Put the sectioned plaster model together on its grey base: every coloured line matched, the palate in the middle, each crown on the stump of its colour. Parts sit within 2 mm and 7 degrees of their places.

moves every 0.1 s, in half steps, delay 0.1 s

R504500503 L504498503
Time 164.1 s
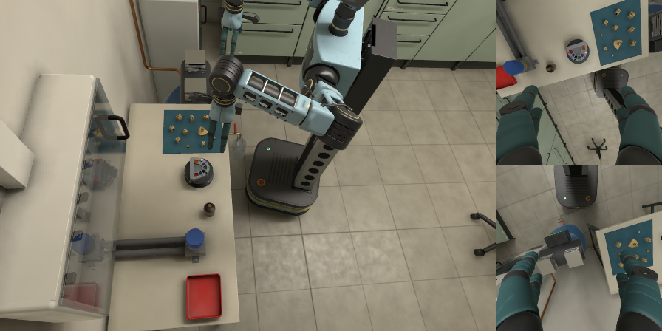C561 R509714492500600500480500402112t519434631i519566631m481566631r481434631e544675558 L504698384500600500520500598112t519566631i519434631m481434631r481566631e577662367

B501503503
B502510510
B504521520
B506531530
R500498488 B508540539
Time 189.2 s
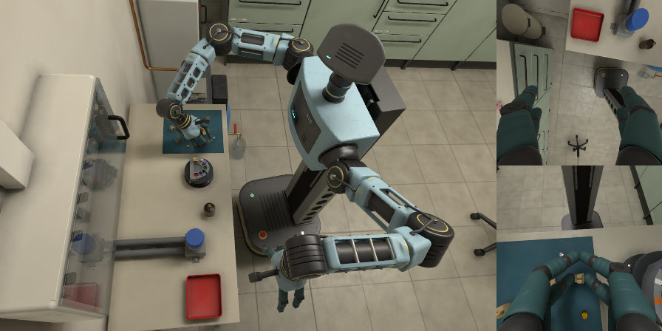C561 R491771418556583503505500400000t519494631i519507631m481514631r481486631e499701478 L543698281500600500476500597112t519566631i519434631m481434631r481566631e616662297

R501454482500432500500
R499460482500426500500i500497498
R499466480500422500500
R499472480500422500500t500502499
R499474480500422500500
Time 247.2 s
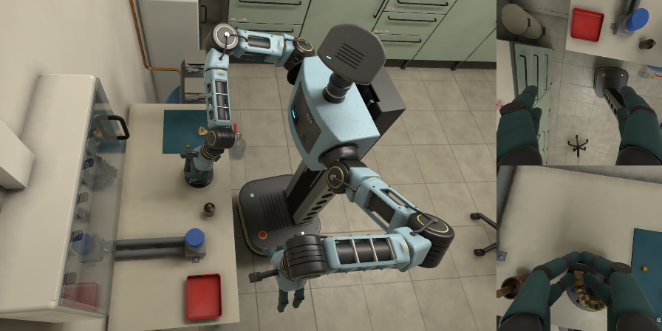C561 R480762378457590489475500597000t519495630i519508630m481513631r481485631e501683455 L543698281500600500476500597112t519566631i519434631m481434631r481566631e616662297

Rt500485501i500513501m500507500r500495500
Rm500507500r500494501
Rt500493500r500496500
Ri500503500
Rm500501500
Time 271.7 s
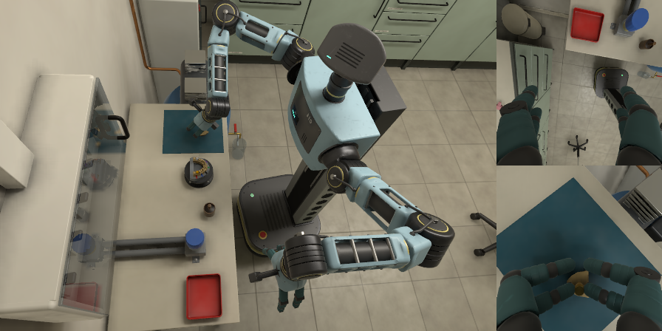C561 R481776437465591524556500583008t519488609i519512609m481513609r481487610e503690491 L543698281500600500476500597112t519566631i519434631m481434631r481566631e616662297

Rt500505500i500495500m500501499r500500499
Rt500505500i500495500m500501499
Rt500500499i500500499m500498499r500502499
R502500502t500501498i500498498m500495498r500504498
Rt500500498i500499498m500496498
Rt500502498i500496497m500495497r500505497
Ri500497498
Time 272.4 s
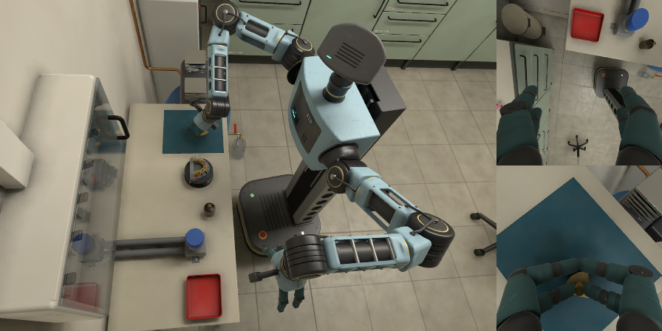C561 R481776437465591524556500583000t519494608i519507608m481512609r481488609e503690491 L543698281500600500476500597112t519566631i519434631m481434631r481566631e616662297

Rt500501500i500499500m500497499r500503499
Rt500500501
R502498502
R502492502
R500482502500498502500t500500499
R501462496500492502500i500499499r500503498
R500444486500482500500
R499434469500464500500t500501499i500498498m500496497r500504497e510462504
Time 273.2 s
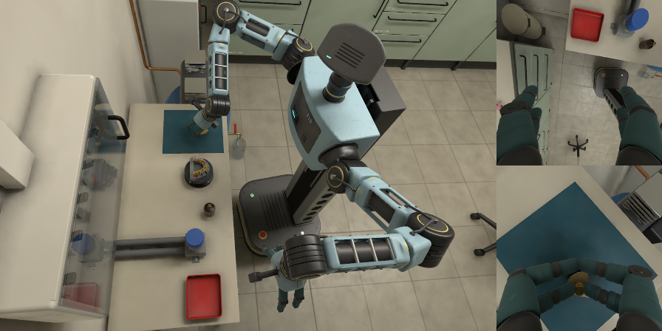C561 R481773436465591523555500584000t519493608i519507608m481513609r481487610e504689492 L543698281500600500476500597112t519566631i519434631m481434631r481566631e616662297

R497432455500448500500t500503498i500496496m500494495r500507495
R495438442500434500500t500504498i500495496m500492495r500508495
R496444435500426500500t500501500i500499500m500497498r500503498
R497454431500422500500t500500501i500500501m500498499r500502499
R499460431500422500500
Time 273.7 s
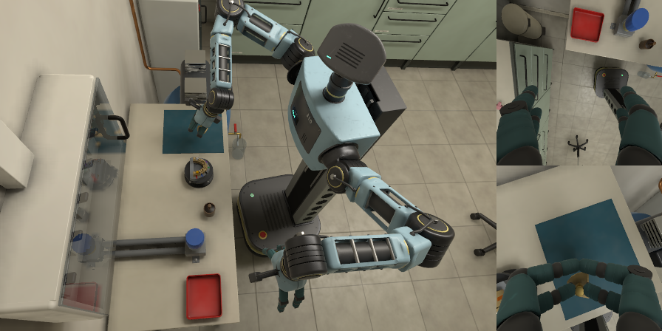C561 R480761426459591509520500598000t519494608i519507608m481512609r481488609e505682492 L543698281500600500476500597112t519566631i519434631m481434631r481566631e616662297

R499464431498422502500e505484497
R501468431498422500500t500500499i500499499
R503472432498420500500
R505476432498420500500
R507478434498420502500
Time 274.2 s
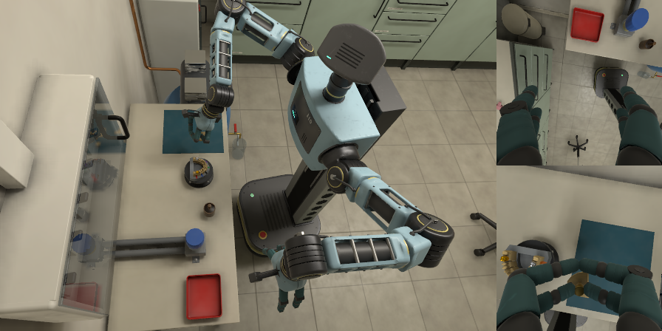C561 R480755411460591487467500595000t519493608i519507608m481513609r481488609e506679491 L543698281500600500476500597112t519566631i519434631m481434631r481566631e616662297

R507480434498422502500
R509482435498422500500
R509486435498422500500e491504480
R511488435498420500500e489506478
R510492437498420502500t500501500
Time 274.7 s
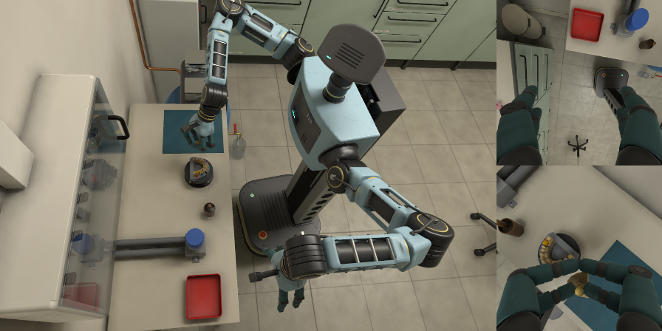C561 R481751398473591468424500565000t519493608i519507608m481513609r481488609e505680489 L543698281500600500476500597112t519566631i519434631m481434631r481566631e616662297

R512494439498420500500
R514498439498422500500
R513502443498424500500
R513510447498428502500
R511520457498438502500
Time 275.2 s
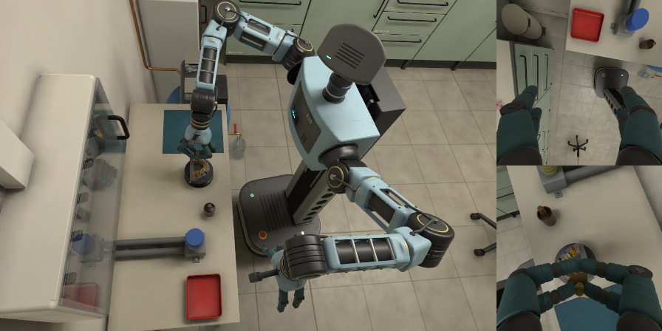C561 R484751385493591459402500518000t519493608i519507608m481513609r481488609e502683482 L543698281500600500476500597112t519566631i519434631m481434631r481566631e616662297

R509530467498452502500
R507532481498470500500
R505530493
hold
R502510502
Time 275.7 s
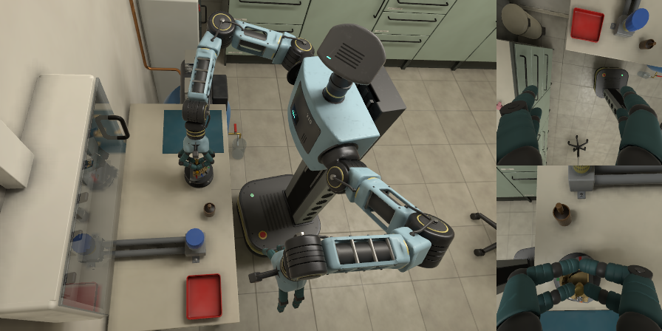C561 R485757380504591458400500492000t519493608i519507608m481513609r481488609e499690476 L543698281500600500476500597112t519566631i519434631m481434631r481566631e616662297

hold
hold
hold
R502504502
R502508502
R502514502502502500500
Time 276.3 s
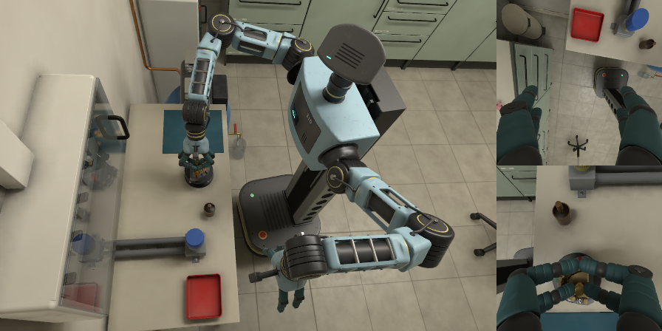C561 R485758379504590458400500492000t519493608i519507608m481513609r481488609e499691476 L543698281500600500476500597112t519566631i519434631m481434631r481566631e616662297

R502516502
R502516502
R502514502500500500500
R502512502
R502510502
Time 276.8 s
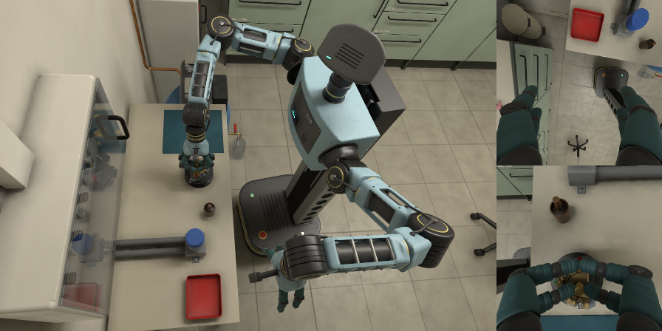C561 R485761379503591458400500492000t519493608i519507608m481513609r481488609e499692475 L543698281500600500476500597112t519566631i519434631m481434631r481566631e616662297

R502508502
R502508502
hold
hold
hold
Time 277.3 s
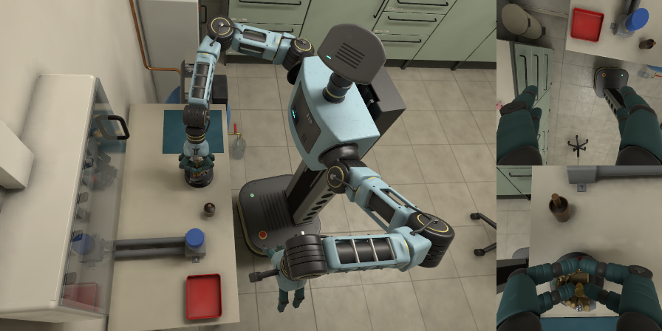C561 R485762380503591458400500492000t519493608i519507608m481512609r481488609e499693475 L543698281500600500476500597112t519566631i519434631m481434631r481566631e616662297

R502502502
hold
hold
R502498500
R504496501
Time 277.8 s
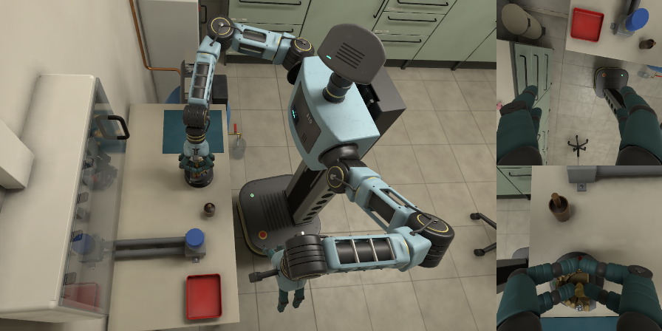C561 R485762380503591458400500492000t519493608i519507608m481512609r481488609e499693475 L543698281500600500476500597112t519566631i519434631m481434631r481566631e616662297

R504496499
hold
R502500500
hold
R502504502
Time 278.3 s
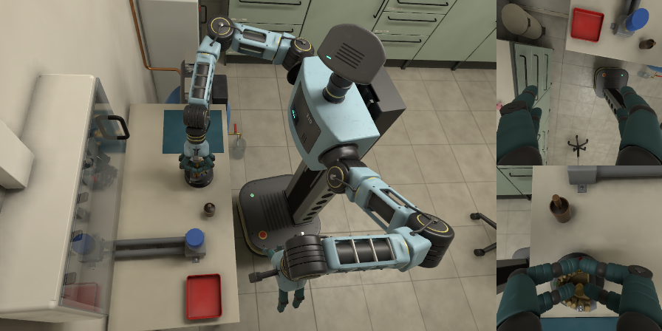C561 R485762379504591458400500492000t519493608i519507608m481513609r481488609e499693475 L543698281500600500476500597112t519566631i519434631m481434631r481566631e616662297

hold
R502502502
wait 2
R502502502
R502504502i500500499
R502504502t500498500i500502500m500499499r500501499
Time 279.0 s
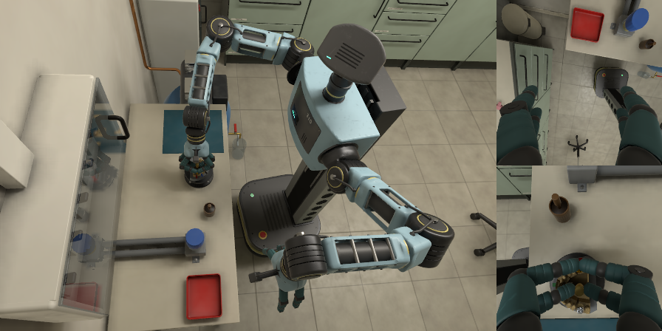C561 R485763379504591458400500492000t519493608i519507608m481513609r481488609e499693475 L543698281500600500476500597112t519566631i519434631m481434631r481566631e616662297

Rt500493501i500507501m500502500r500498500
Rt500490501i500509501m500504500r500496500
Rm500504500r500496500
Ri500505500
hold
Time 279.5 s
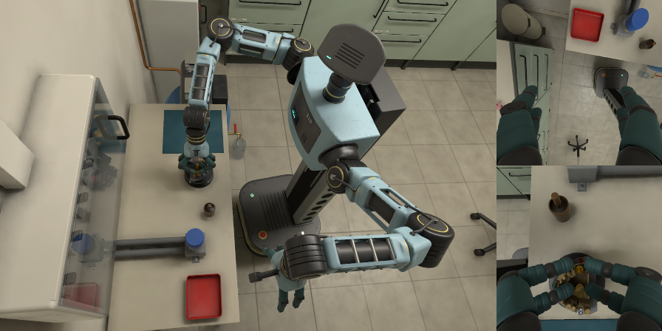C561 R485763379504591458400500492014t519485609i519515609m481516609r481485609e499693475 L543698281500600500476500597112t519566631i519434631m481434631r481566631e616662297

hold
hold
R502492502e501488496
R502484502t500494500i500506500m500506500r500494500e501488496
R502466502t500485506i500516507m500516507r500484507
R504446503t500484508i500517509m500517509r500483509
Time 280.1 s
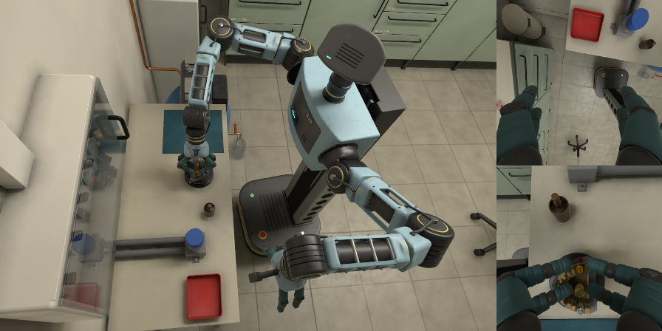C561 R485763379504591458400500492020t519482610i519518609m481518609r481482609e499692475 L543698281500600500476500597112t519566631i519434631m481434631r481566631e616662297

R510424504t500487507r500487507
R516406503r500493503
R526396504i500503501
R532394505
R532404505e513454510
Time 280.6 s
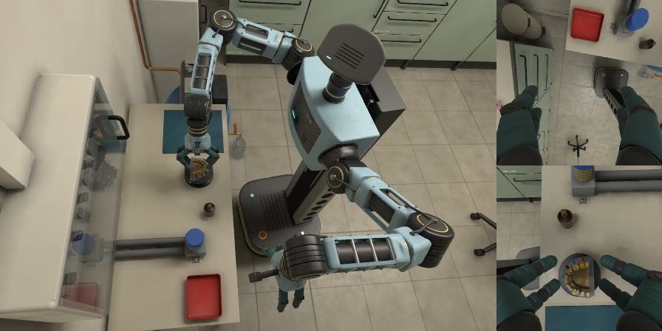C561 R487749379503591458400500493053t519465618i519534618m481534618r481466617e500686477 L543698281500600500476500597112t519566631i519434631m481434631r481566631e616662297

R526418504
R517440505
R510458504
hold
hold
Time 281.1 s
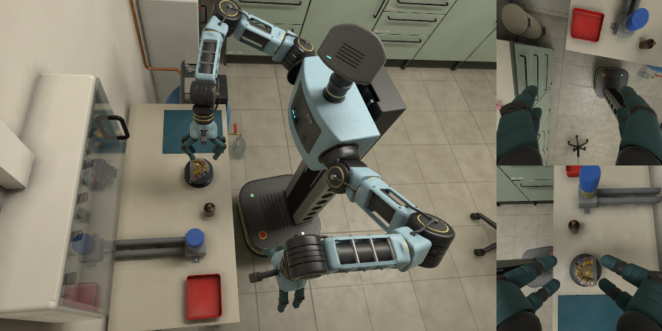C561 R491733380503591458400500492054t519465618i519535618m481535618r481465617e502679478 L543698281500600500476500597112t519566631i519434631m481434631r481566631e616662297

hold
hold
hold
hold
hold
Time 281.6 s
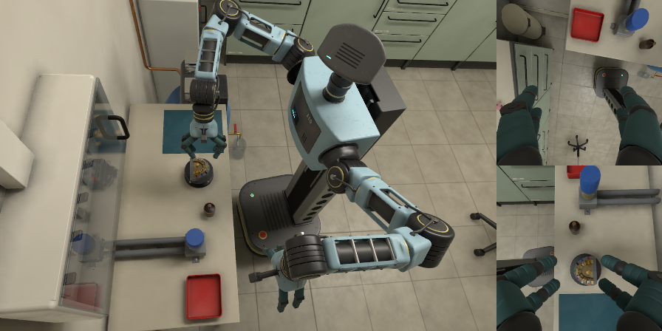C561 R491732380504591458400500492054t519465618i519535618m481535618r481465617e502679478 L543698281500600500476500597112t519566631i519434631m481434631r481566631e616662297

hold
R502498502
hold
hold
hold
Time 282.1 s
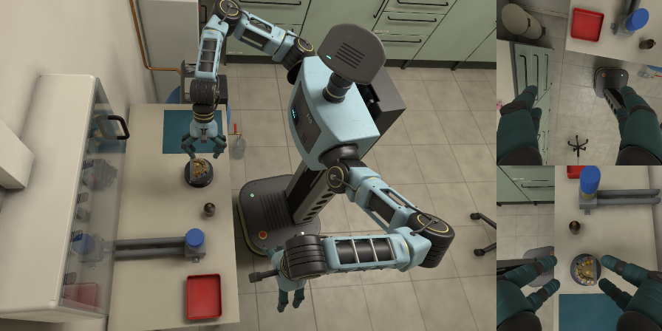C561 R491732380504591458400500492054t519465618i519535618m481535618r481465617e502679478 L543698281500600500476500597112t519566631i519434631m481434631r481566631e616662297

done
